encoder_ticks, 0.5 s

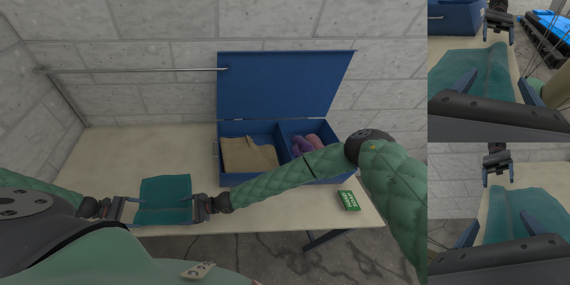R joints 72 6 -135 104 74 15 152, 357 263 64, -35 85 -39, 88 44 18, 88. L joints 38 88 -113 113 24 38 172, 287 428 65, 35 -85 -39, -94 -29 -19, 88. Torso joints 925. Base. Head 20 49. Camera 133 35 861, 61 22 -76, 34 -94 0
2870,2119,513,3234,2888,2217,3773,88,2477,3047,763,3338,2321,2484,4000,88,925,0,0,2048,2277,2603

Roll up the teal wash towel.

2866,2113,505,3224,2893,2227,3798,88,2730,3024,491,3328,2372,2496,3992,88,924,0,0,2048,2276,2603
